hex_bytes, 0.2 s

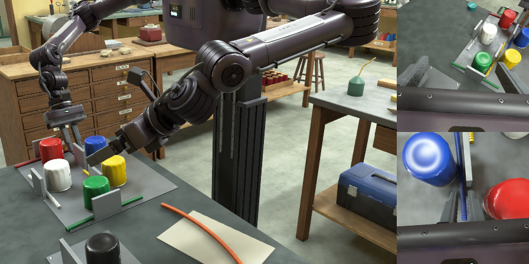R -368 518 1060, 32 87 -39, -77 0 -64, 16. L -167 335 689, -76 57 31, 38 -1 93, 110. Base. Camera 1355, 0 40 92, 100 -1 0

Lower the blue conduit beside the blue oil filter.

8FE8136207FB81080FDAA800800800800800800009800800800
